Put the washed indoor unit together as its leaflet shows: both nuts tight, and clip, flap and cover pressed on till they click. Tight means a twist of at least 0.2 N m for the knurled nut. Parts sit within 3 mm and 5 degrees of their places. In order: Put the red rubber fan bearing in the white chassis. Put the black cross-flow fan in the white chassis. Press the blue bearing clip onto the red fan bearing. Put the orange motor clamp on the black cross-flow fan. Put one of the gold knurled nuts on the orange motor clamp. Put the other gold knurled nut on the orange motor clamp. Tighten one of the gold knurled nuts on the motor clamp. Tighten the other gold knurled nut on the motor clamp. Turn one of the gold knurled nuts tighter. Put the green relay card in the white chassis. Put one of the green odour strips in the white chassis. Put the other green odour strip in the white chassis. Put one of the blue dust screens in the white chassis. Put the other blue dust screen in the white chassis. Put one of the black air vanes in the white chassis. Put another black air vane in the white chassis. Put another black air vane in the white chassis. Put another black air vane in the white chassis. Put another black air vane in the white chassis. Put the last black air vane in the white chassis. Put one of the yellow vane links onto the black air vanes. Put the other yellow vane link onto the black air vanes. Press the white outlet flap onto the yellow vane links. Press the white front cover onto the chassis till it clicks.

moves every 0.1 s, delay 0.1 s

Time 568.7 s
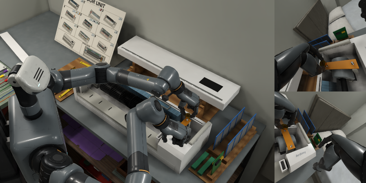C544 R537737424501600505599500483038t516509623i527583625m506544574r487540566e494708337 L558749469504600500403503524010t517473623i525439625m506455563r486457557e457728516

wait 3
L501500500
L501502500500500502500
L501502499
L501502499
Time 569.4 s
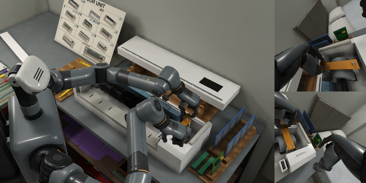C544 R537737424501600505599500483038t516509623i527583625m506544574r487540566e494708337 L558749469503600500403502524010t517473623i525439625m506455563r486457557e458728516

L500503500
L499504501
L499504500
L500504500t504477493
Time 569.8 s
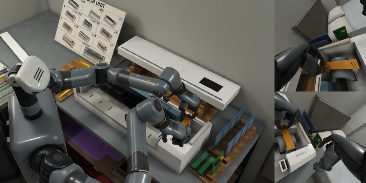C544 R537737424501600505599500483038t516509623i527583625m506544574r487540566e494708337 L559751469502600500403502524010t517473623i525439625m506455563r486457557e458728516

L500507500
L500509500
L500506500
hold
